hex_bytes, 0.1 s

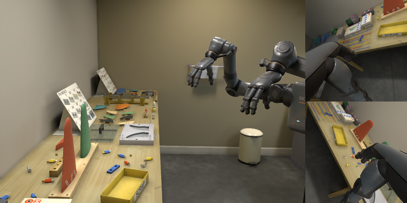R 259 224 1471, 0 100 0, -85 0 -53, 96, tips 17 -13 122, 29 106 124, 6 107 125, -18 107 121. L 379 240 1024, 0 100 0, 85 0 53, 96, tips 17 13 122, 29 -106 123, 6 -107 125, -18 -107 121. Base. Camera 610, 0 21 98, 100 -2 0

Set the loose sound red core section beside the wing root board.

8008008008008008000008008008008008008008008008008008008008008008008008008000008008008008008008008008008008008008008897FF7E0
